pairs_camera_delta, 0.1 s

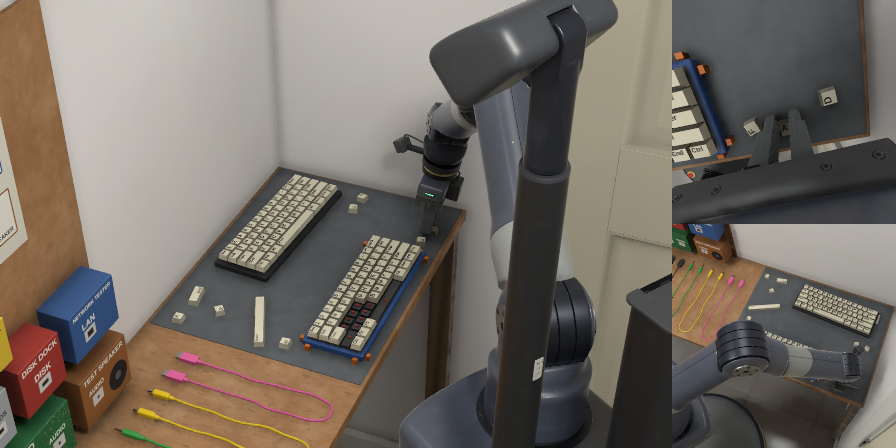R 170 -2 2071, -12 77 63, 33 -57 75, 14. Base. Camera 1252, -2 -80 -59

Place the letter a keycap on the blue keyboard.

position x=+0 y=-7 z=-4 grip=-4 | base forward=+0 left=+0 turn_left=+0.0
